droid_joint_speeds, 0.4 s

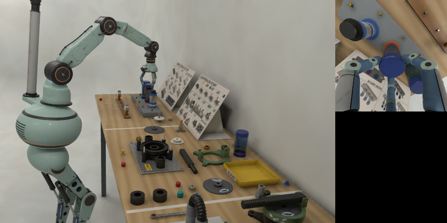R joints 6 36 74 0 63 -80, 583 -61 155, -1 0 -100, 28 96 -1, 51, tips 0 -33 146, 32 16 146, -27 16 146. Torso joints 289. Base. Camera -825 -1632 641, 68 67 -30, 71 -70 5

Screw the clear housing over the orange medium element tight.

[0.00, 0.01, -0.01, 0.01, 0.01, 2.18, 0.75, 0.000, 0.000, 0.000, 0.000, 0.000, 0.000, 0.000, 0.000, 0.000, 0.000, 0.000, 0.000, 0.000]
